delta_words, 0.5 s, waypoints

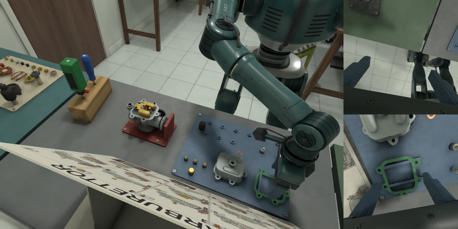R 277 515 244, 0 100 0, 43 0 90, 80. L 642 256 313, 0 100 0, -93 0 37, 110. Base. Camera 563, 0 73 68, 100 0 0

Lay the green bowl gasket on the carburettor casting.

R left 3 down 29 near 1 tipaway 0 B500500500
